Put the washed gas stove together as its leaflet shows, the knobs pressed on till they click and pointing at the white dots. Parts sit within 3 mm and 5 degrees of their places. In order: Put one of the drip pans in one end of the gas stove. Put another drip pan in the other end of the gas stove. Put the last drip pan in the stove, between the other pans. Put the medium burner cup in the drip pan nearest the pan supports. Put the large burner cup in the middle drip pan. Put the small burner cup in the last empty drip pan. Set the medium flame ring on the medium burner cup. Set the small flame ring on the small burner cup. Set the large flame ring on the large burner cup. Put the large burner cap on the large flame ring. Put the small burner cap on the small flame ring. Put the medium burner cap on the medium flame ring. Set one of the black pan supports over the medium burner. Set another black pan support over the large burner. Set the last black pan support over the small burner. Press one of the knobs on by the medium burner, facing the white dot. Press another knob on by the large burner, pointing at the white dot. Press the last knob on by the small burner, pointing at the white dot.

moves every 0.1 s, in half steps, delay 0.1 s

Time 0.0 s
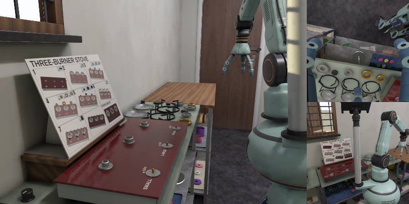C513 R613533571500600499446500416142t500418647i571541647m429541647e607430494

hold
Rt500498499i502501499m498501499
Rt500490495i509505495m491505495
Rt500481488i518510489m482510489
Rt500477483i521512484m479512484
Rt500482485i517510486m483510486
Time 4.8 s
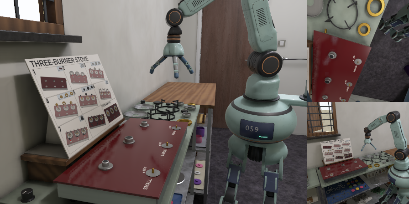C513 R523533523500600500590500457142t500391627i595555629m405555629e599430526

B493486548
B493488544
B494489539
B495490534
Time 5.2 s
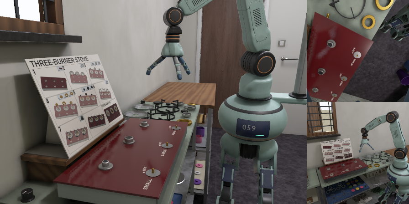C513 R521533511500600500596500473142t500391627i595555629m405555629e596430527

B496492528
B497494523
B498495517
B498497511
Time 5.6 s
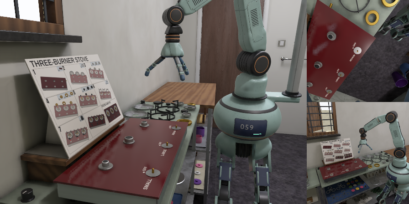C513 R521533506500600500598500481142t500391627i595555629m405555629e594430528

B499498505
hold
hold
R499500502
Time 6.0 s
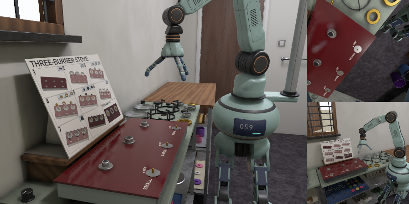C513 R521533505500600500598500482142t500391627i595555629m405555629e594430528

R496506516500502500500
R491512533500506500500t500506505i494497504m506497504
R485520561500512500500t500512510i489494508m511494508
R480528584500518500500t500512510i489494508m511494508
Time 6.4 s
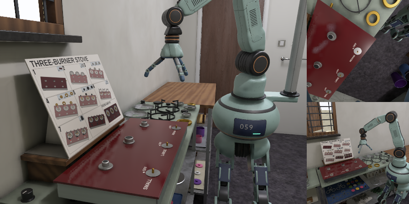C513 R519535510501600500598499479142t500394629i592553631m408553631e592430529

R475532596500522500500t500513510i490494508m510494508
R475532597502524501500t500512508i492495506m508495506
R474534599502528501500t500512507i488493508m512493508
R475534602502530501500t500502500i494496503m506496503
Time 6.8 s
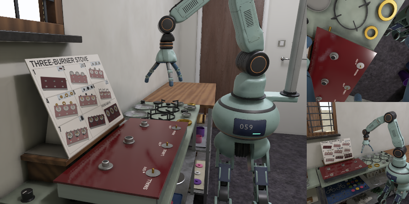C513 R514541528501600499594499465142t500408641i582547639m418547639e587431533

R475534602502532501500t500510504i482489508m518489508
R476534600502534501500t500499500i498499502m502499502
R475534602502536501500i499500502m501500502
R474534599502536501500t500499500
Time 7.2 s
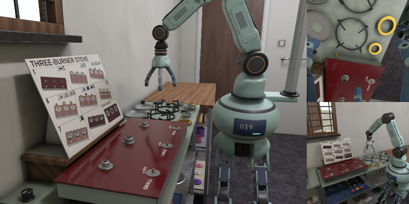C513 R508549553501600499581499441142t500416645i570540646m430540646e575435542

R473536601502538501500t500502502i501501500
R473534601502538501500
R476534600502538501500
R476534600502538501500
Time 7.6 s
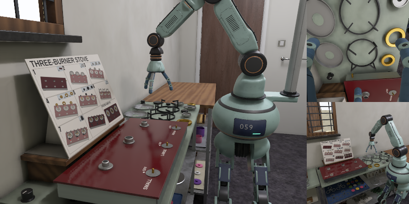C513 R503556572501600499563499423142t500416646i572542646m428542646e568440550

R473534601502538501500
R474532599502536501500
R474534599504536501500
R474534599504536501500
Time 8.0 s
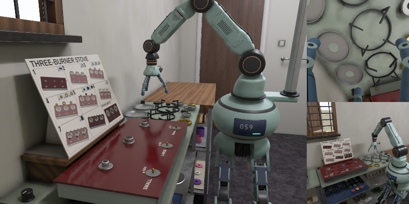C513 R497564597501600499536499407142t500416646i572542646m428542646e557450566

R476534600502534501500
R475534602501532503500
R474534599501528503500
R474536599502528501500
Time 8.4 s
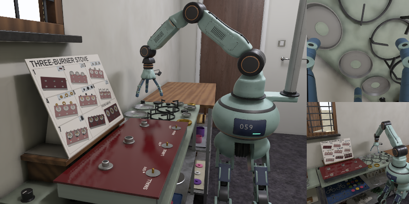C513 R492571616501600500514500401142t500416646i572542646m428542646e552459576

R475540597502524501500
R477546592502520501500
R482550574502514501500
R484552556501510503500
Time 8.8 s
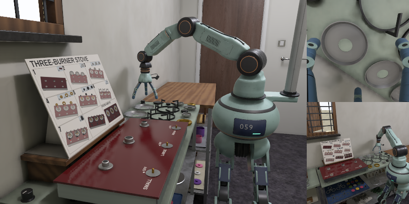C513 R486581639501600500494500400142t500416646i572542646m428542646e546480593

R491542529501506503500
R496532509
R498516499
hold
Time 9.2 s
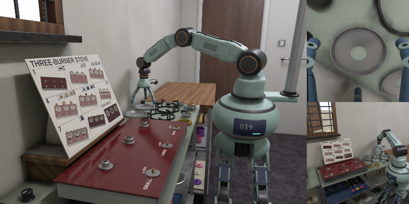C513 R484589645500600500490500400142t500416646i572542646m428542646e545487596

R500500500
hold
R500502500
R499510497
R500520496
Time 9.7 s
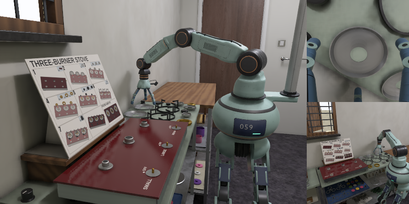C513 R484590644500600500490500400142t500416646i572542646m428542646e545488596

R499530497
R498532499t500507501i494496501m505497501
R498528499
R498516499t500505500m505497500
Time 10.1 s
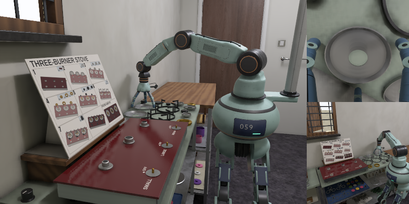C513 R484596644500600500491500400142t500420647i569540647m431540647e544492597

R501508498t500503500i497498500m503498500
Ri497498500m499500500
Rt500503500i496498500
Rt500501501i497498501m505497502
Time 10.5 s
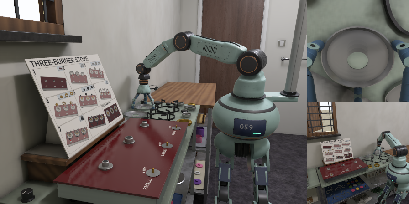C513 R484598644500600500491500400137t500424647i566538647m433539647e543492597

Rt500507502i490494503m514492503
Rt500513503i483489504m521488504
R500498500t500515503i481489504
R500484500m517490503
R500466496
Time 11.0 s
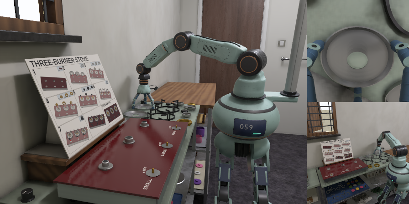C513 R484597644500600500491500400133t500424647i564536647m435537647e544491597

R502444479
R502430458i482489503
R502436430
R504454407
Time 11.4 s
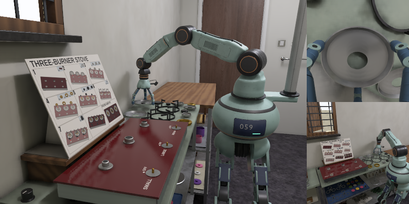C513 R484585637500600500491500400133t500424647i564536647m435537647e545478590

R504470396
R505480394
R506486393
R504488392i483488503m517489503
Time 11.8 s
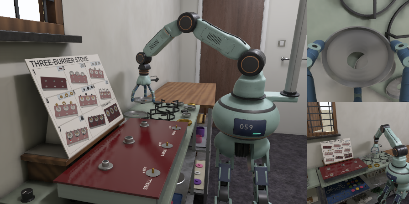C513 R485579618500600501491501400133t500424647i564536647m435537647e546468579

R504490392
R504490390
R504490392
R504490392
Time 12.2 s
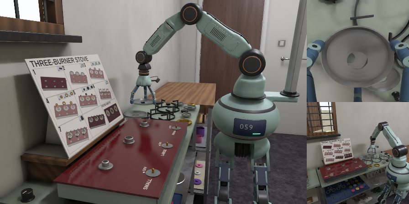C513 R487577591500600501490501400133t500424647i564535647m436537647e549458561

R506490393
R506490393
R504490390
R504490390t501515503i483488503m516488503
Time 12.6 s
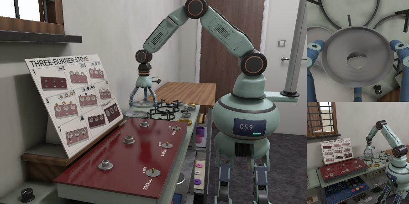C513 R488575567500600501490501400133t500424647i564535647m436537647e551453548

R504490390
R504490392
R506490393t501514503
R506490393
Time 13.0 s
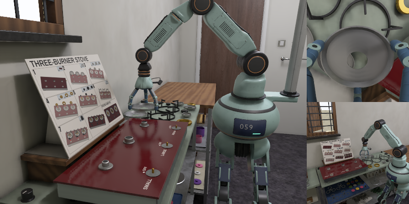C513 R489573543500600501490501400133t500424647i564535647m435537647e554451536

R504490392
R504490392t501515503m515489503
R506492393t501515503i484488503
R505494394t501515503
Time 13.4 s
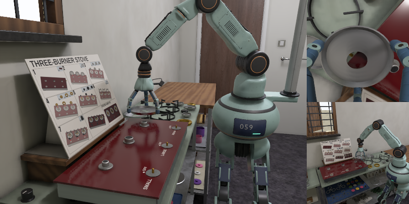C513 R491571520500600501490501400133t500424647i564535647m435536647e557452525

R504498407t501515503
R502502423t501515503m515488503
R502514456t502515503
R500522483t502515503
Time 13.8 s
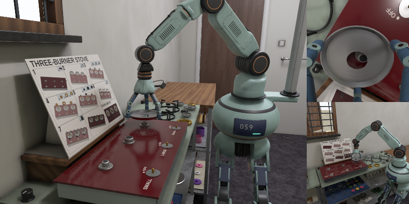C513 R492571501500600501490501400133t500423647i564535647m435536647e557454518

Rt502515503
Rt502515503
R502500501498500499500t502515503m514489503
Rt502515503
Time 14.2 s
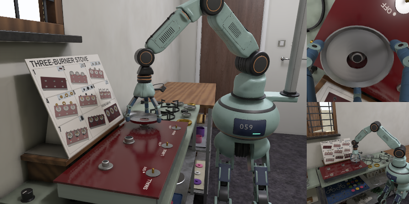C513 R492573500500600500491500400133t500423647i564535647m435536647e557455517

Rt502515503
Rt502515503
R498502499t502515503
R498506499t502515503
R498508499t502515503i484487503m513489503
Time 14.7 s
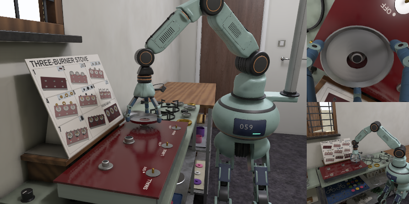C513 R492574500500600500490500400133t500423647i564535647m435536647e556455517

R498508499t502515503
R498508499t502515503
R500510500t502515503
R500510500t502515503
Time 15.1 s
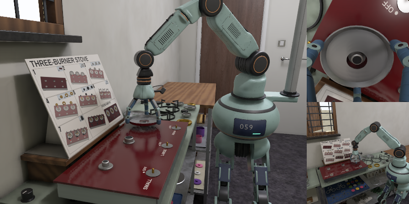C513 R491576500501600500490500400133t500423647i564534648m435536647e555457517

R500510500t502515503
R500510500t502515503
R500510500t502515503
R500510500t502515503m512489503
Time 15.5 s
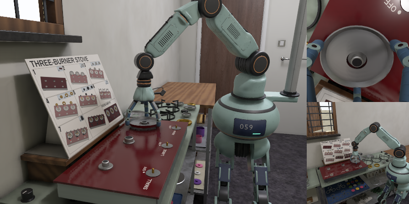C513 R491578500500600500490500400133t500423647i564534648m435536647e554458517

R500510500t502515503
R500508500t502515503
R500506500t502512503i488491503m509492503
Rt501504501i496497501m503498501
